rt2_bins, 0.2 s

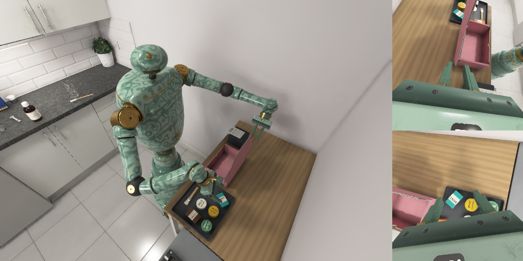R 541 -227 178, 56 19 -80, 31 -95 -1, 72. L 584 209 188, -11 -69 -71, -99 14 1, 26. Base. Camera 633 -616 1003, -34 61 -71, 87 48 -1

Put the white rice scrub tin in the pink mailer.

0 98 114 93 116 160 132 88 128 128 128 128 128 128 194 128 128 128
